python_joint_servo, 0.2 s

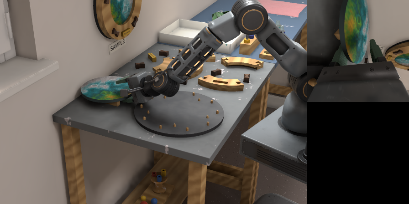R joints -45 37 100 -117 40 49, 566 355 49, 92 11 -38, 37 5 93, 59. Torso joints 374. Base. Camera -475 1318 749, 60 -64 -47, -73 -68 -1
arm.servo_j([-0.787, 0.654, 1.751, -2.035, 0.696, 0.862])
arm.gripper.move(0.059)
torso.move(0.374)
base.move(0.000, 0.000, 0.000)

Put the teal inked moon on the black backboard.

arm.servo_j([-0.786, 0.626, 1.743, -1.997, 0.681, 0.813])
arm.gripper.move(0.024)
